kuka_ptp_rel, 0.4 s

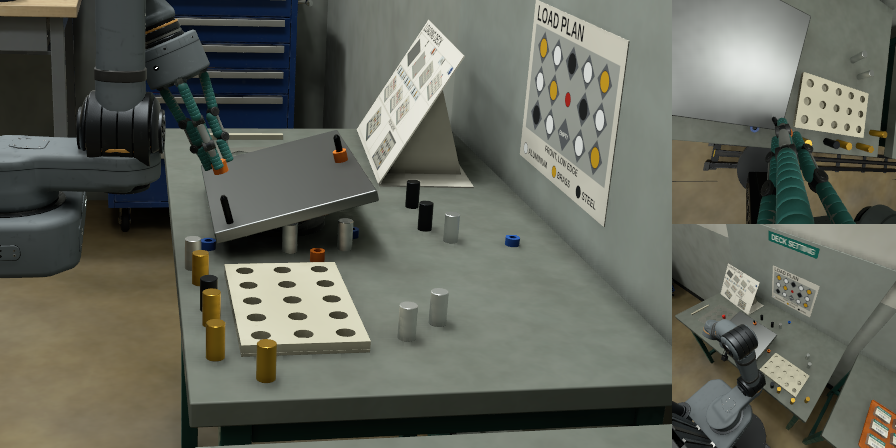R joints 6 -90 -3 131 -48 73 22, 360 163 984, 40 -15 -91, 75 -51 41, 23. Torso joints 700. Base. Camera 234 -1539 1483, 18 93 -33, 98 -17 5

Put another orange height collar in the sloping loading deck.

PTP_REL {A1 0.17, A2 0.10, A3 0.43, A4 0.48, A5 0.09, A6 -1.11, A7 0.63}
GRIP(13.4)
